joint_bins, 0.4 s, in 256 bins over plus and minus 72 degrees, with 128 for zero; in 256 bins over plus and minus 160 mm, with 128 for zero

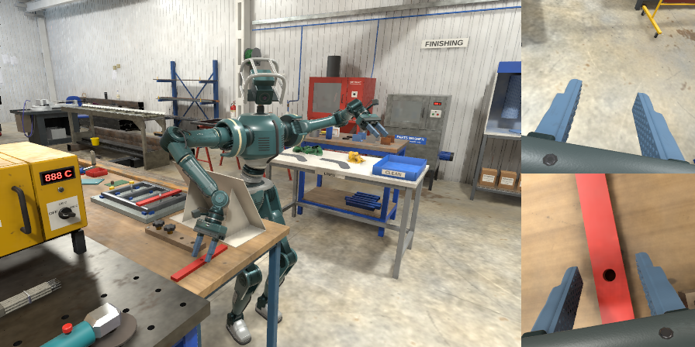R joints -50 104 11 103 -128 59 119, 378 -575 26, 16 -52 -84, -96 -27 -2, 51. L joints 118 72 -93 116 -106 60 40, 535 290 396, 83 -17 -53, -19 -98 2, 49. Torso joints 434. Base. Camera 1244 -1082 619, -71 64 -28, 66 75 2

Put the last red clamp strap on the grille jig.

124 130 129 127 128 126 131 119 128 128 128 128 128 128 128 114 128 128 128 128
